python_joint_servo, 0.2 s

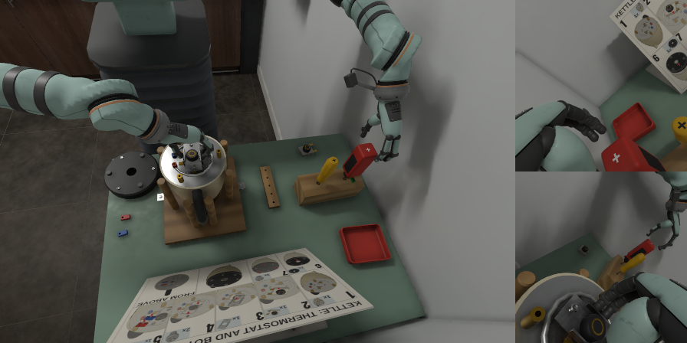R joints 66 25 -73 88 97 -57 -6, 404 81 207, 0 0 -100, 0 100 0, 39, tips 13 14 105, 18 65 105, 3 65 105. L joints 9 67 -5 94 75 -69 39, 465 499 243, 0 -1 -100, -99 -14 0, 58, tips 12 -4 104, 18 -75 106, 4 -75 105. Torso joints 381. Base. Camera 740 130 693, -47 17 -87, 19 98 8
right.servo_j([1.156, 0.436, -1.281, 1.530, 1.692, -0.995, -0.105])
right.gripper.move(0.039)
right.move_thumb(0.013, 0.014, 0.105)
right.move_index(0.018, 0.065, 0.105)
right.move_middle(0.003, 0.065, 0.105)
left.servo_j([0.164, 1.170, -0.095, 1.642, 1.315, -1.207, 0.673])
left.gripper.move(0.058)
left.move_thumb(0.012, -0.004, 0.104)
left.move_index(0.018, -0.075, 0.106)
left.move_middle(0.004, -0.075, 0.105)
torso.move(0.381)
base.move(0.000, 0.000, 0.000)

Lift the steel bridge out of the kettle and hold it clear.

right.servo_j([1.157, 0.435, -1.281, 1.530, 1.692, -0.995, -0.104])
right.gripper.move(0.031)
right.move_thumb(0.013, 0.017, 0.105)
right.move_index(0.018, 0.060, 0.105)
right.move_middle(0.003, 0.060, 0.105)
left.servo_j([0.173, 1.191, -0.089, 1.651, 1.344, -1.229, 0.685])
left.move_index(0.018, -0.074, 0.105)
